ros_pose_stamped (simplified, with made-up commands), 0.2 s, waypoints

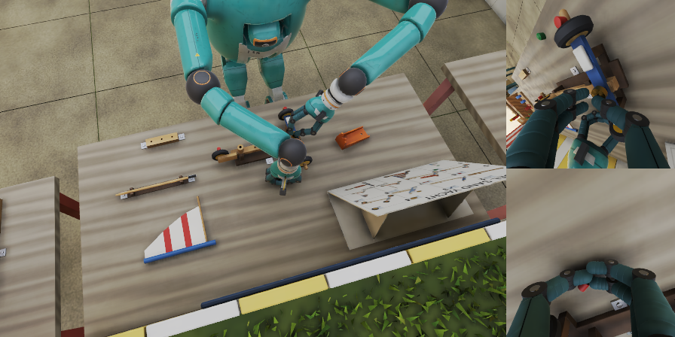R 632 -84 804, -5 -2 -100, -38 -93 4, 0, tips 0 -7 129, 12 3 130, -12 5 130. L 509 -6 890, 2 -58 -82, 51 71 -49, 3, tips 0 10 145, 12 -10 147, -12 -10 147. Base. Camera 940 -260 1715, -38 10 -92, 26 97 0
right_pose: {position: {x: 0.6324, y: -0.0845, z: 0.8041}, orientation: {x: 0.981, y: -0.192, z: -0.023, w: 0.017}}
right_gripper: {position: 0.0000}
right_thumb: {thumb_x: 0.0000, thumb_y: -0.0066, thumb_z: 0.1286}
right_index: {index_x: 0.0115, index_y: 0.0031, index_z: 0.1297}
right_middle: {middle_x: -0.0115, middle_y: 0.0052, middle_z: 0.1300}
left_pose: {position: {x: 0.5091, y: -0.0060, z: 0.8897}, orientation: {x: 0.252, y: 0.919, z: -0.290, w: 0.088}}
left_gripper: {position: 0.0031}
left_thumb: {thumb_x: 0.0000, thumb_y: 0.0101, thumb_z: 0.1448}
left_index: {index_x: 0.0115, index_y: -0.0101, index_z: 0.1466}
left_middle: {middle_x: -0.0115, middle_y: -0.0101, middle_z: 0.1466}
base: {forward: 0.0000, left: 0.0000, turn_left: 0.000}

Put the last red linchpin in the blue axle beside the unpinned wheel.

right_pose: {position: {x: 0.6416, y: -0.0934, z: 0.8041}, orientation: {x: 0.999, y: -0.027, z: -0.018, w: 0.024}}
right_thumb: {thumb_x: 0.0000, thumb_y: -0.0050, thumb_z: 0.1277}
right_index: {index_x: 0.0115, index_y: 0.0017, index_z: 0.1288}
right_middle: {middle_x: -0.0115, middle_y: 0.0037, middle_z: 0.1292}
left_pose: {position: {x: 0.5052, y: -0.0061, z: 0.8795}, orientation: {x: 0.251, y: 0.921, z: -0.289, w: 0.079}}
left_gripper: {position: 0.0156}
left_thumb: {thumb_x: 0.0000, thumb_y: 0.0222, thumb_z: 0.1492}
left_index: {index_x: 0.0115, index_y: -0.0105, index_z: 0.1468}
left_middle: {middle_x: -0.0115, middle_y: -0.0105, middle_z: 0.1468}
